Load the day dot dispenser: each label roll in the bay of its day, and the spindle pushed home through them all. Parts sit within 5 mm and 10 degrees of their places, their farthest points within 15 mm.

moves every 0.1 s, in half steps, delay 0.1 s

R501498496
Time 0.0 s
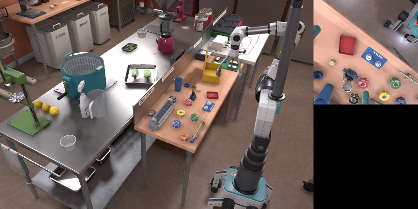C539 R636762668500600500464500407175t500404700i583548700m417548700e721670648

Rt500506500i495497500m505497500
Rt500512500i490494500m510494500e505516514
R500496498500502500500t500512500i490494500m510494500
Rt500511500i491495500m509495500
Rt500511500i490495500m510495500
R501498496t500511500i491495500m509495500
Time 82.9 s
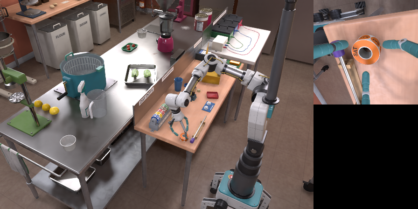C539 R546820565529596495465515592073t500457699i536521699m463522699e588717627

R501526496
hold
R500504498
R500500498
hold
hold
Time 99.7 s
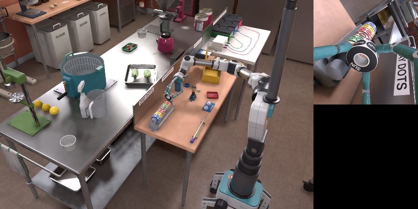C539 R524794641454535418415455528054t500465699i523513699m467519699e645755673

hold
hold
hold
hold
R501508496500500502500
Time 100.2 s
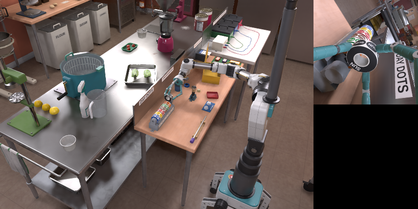C539 R524796640454528416417452529054t500465699i523513699m467519699e643759672

R503520497498500501500
R503532497e491536488
R501538496e489536485
R501542494504500499500e488526489
R499540494509500496500
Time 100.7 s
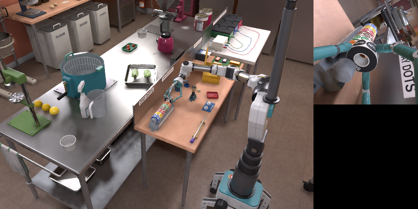C539 R524802640454527415417452529054t500465699i523513699m467519699e643763671

R499534494512500495500
R499524494t500510498i488494497m514491497
R501512496505500497500t500503499i496498499m505497499
Rt500499500i501500500m499500500
Rt500499500i501501500m499501500
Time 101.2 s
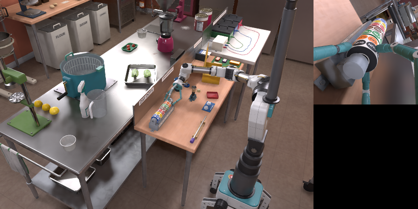C539 R524808640455533417416453527055t500464699i523514699m467520699e642764670

Rt500499500i501501500m499501500
Rt500498500i502501500m499501500
Rt500494500i506504500m496503500
Rt500494500i512506500m495503500
Rm497502500
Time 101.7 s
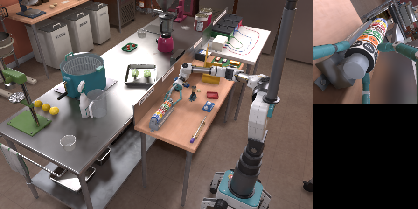C539 R524808640455533417416453527066t500459699i528517699m463522699e642764670

Rt500500501i506503500m500499500
Rm502498500
R501490496t500501500
R501474496
R501446496
R502418499
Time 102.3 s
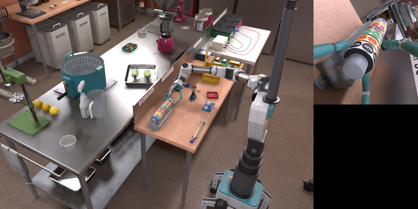C539 R524807640455533417416453527072t500458699i536521699m462522699e642764670

R502394499e513458515
R502378499e508448516
R501370496
R501366496
R501374496
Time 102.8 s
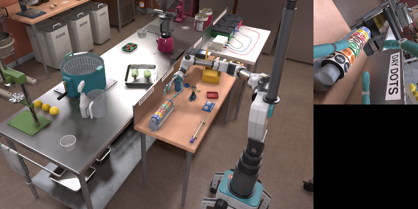C539 R524786640455533417416453527072t500458699i536521699m462522699e645755674

R501392496
R501420496e495468505
R501454496
hold
hold
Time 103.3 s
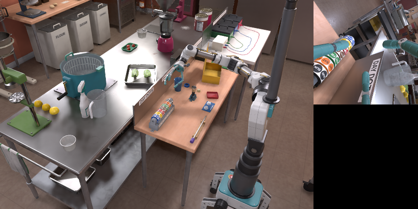C539 R524767640455533417416453527072t500458699i536521699m463522699e645747675

hold
hold
B500501500
B500504500
B501508499
B501512498
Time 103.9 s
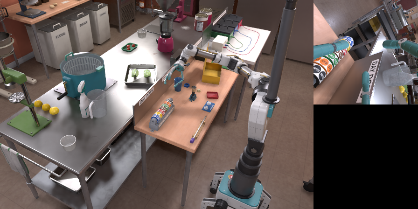C539 R524766640455533417416453527072t500458699i536521699m462522699e645747675

B501516498
B502520498
B502524498
B502528497
B503532496
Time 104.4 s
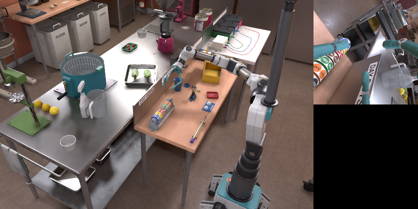C539 R519766633455533417416453527072t500458699i536521699m462522699e640747667

B503535496
B503538496
B504541495
B504545495
B504549495
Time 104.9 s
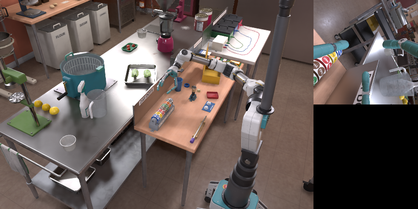C539 R510766618453533418417453529072t500458699i536521699m462522699e631747651

B504552494
B505554493
B505557494
B505560494
B505562493
